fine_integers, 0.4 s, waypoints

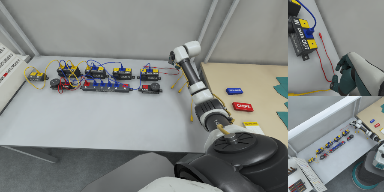R 557 -541 869, 1 -25 -97, 100 -1 1, 6, tips 17 30 105, 19 58 106, 6 43 73, -10 40 65, -21 39 59. Base. Head -29 50. Camera 89 -42 1403, 52 -31 -80, -48 -88 3
55696,-54051,86919,21008,20675,-2519,568,1713,3009,10530,1859,5807,10583,638,4348,7334,-980,4010,6497,-2122,3891,5901,0,0,0,-4993,8669

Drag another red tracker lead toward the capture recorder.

55708,-59658,82981,19669,20453,-3812,630,1717,3180,10638,1759,6223,10778,540,4351,7416,-981,4010,6660,-2076,3896,5950,1,7,1,-4995,8668
